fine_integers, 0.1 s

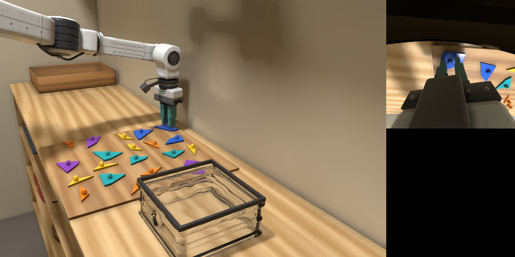R 929 216 34, 0 0 -100, 25 -97 0, 22. Base. Camera 422 -757 440, 49 79 -37, 85 -52 2
92945,21613,3416,-31146,-3965,28,2213,0,0,0

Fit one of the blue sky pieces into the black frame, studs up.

92935,21682,3083,-31138,-3989,-96,13,7,3,2
